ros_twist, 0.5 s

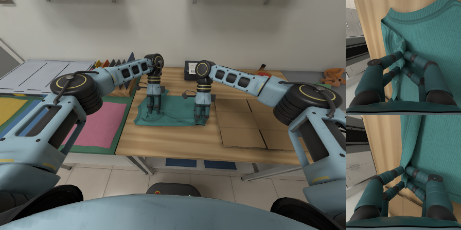R 425 -109 33, -57 0 -82, 82 -1 -57, 1, tips 19 -5 129, 19 13 129, -19 14 129, -19 -4 129. L 474 111 28, -57 0 -82, 82 0 -57, 1, tips 19 9 130, 19 -9 130, -19 -13 129, -19 4 129. Base. Head 3 54. Camera 127 3 488, 58 3 -82, 5 -100 0

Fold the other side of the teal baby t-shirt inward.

right_twist: {linear: {x: 0.002, y: 0.000, z: 0.008}, angular: {x: 0.00, y: 0.00, z: 0.00}}
right_gripper: {position: 0.035}
right_thumb: {thumb_x: 0.000, thumb_y: -0.020, thumb_z: 0.002}
right_index: {index_x: 0.000, index_y: 0.019, index_z: 0.004}
right_middle: {middle_x: 0.000, middle_y: 0.020, middle_z: 0.005}
right_ring: {ring_x: 0.000, ring_y: -0.026, ring_z: 0.003}
left_twist: {linear: {x: 0.002, y: 0.000, z: 0.009}, angular: {x: 0.00, y: 0.00, z: 0.00}}
left_gripper: {position: 0.035}
left_thumb: {thumb_x: 0.000, thumb_y: 0.019, thumb_z: 0.002}
left_index: {index_x: 0.000, index_y: -0.024, index_z: 0.004}
left_middle: {middle_x: 0.000, middle_y: -0.020, middle_z: 0.004}
left_ring: {ring_x: 0.000, ring_y: 0.025, ring_z: 0.004}
cmd_vel: {linear: {x: 0.000, y: 0.000}, angular: {z: 0.000}}
head: {pan: 0.00, tilt: 0.00}
